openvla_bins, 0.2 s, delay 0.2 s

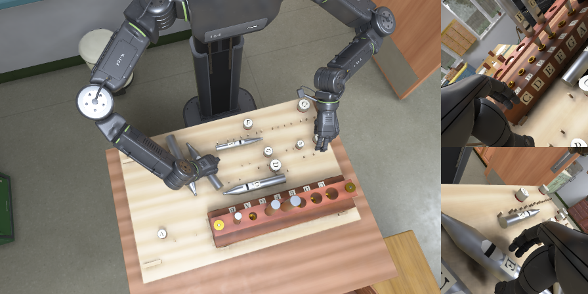R -50 72 1131, 0 32 95, 81 -56 19, 45, tips 12 11 105, 20 68 106, 6 68 106, -8 34 56, -18 32 50. L 310 -23 1053, 4 48 88, -4 -88 48, 47, tips 12 -10 105, 20 -69 106, 6 -70 105, -8 -33 55, -18 -32 50. Base. Camera 1133, -1 -33 -94

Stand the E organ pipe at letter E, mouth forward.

128 128 128 128 128 128 142 128 128 128 128 128 128 128 128 128 128 128 128 128 128 128 128 128 128 128 128 128 150 128 128 128 128 128 128 128 128 128 128 128 128 128 128 128 128 128 128
